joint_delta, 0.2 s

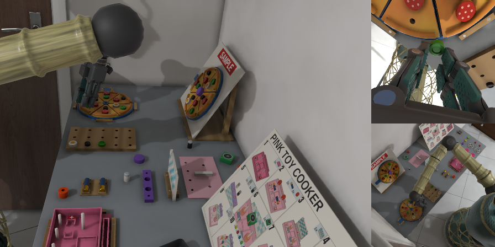R joints 111 21 66 109 -58 -75 -114, 577 49 73, -31 -5 -95, 16 -99 0, 23. Torso joints 530. Camera 280 -1102 683, 47 73 -50, 87 -48 11

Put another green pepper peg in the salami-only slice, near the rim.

R493465507477505509512494 T499
